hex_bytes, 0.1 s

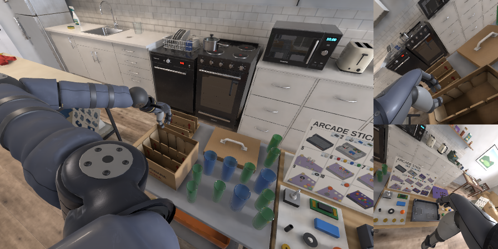R 452 204 -26, 0 100 0, 81 0 58, 96, tips 15 -12 123, 21 106 124, 4 106 125, -13 107 122, -28 104 102. L -102 488 548, 2 100 0, -48 1 -88, 18, tips 15 -30 124, 24 -63 126, 6 -63 125, -10 -40 66, -21 -39 59. Base. Head 54 42. Camera 1475, 0 67 74, 100 0 0

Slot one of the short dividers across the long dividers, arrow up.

8008008008008008000008008008008008008008008008008008008008008008007DF7048237EE7FE7DCCE7800800800800800800800800800800800800800800800800800800800800
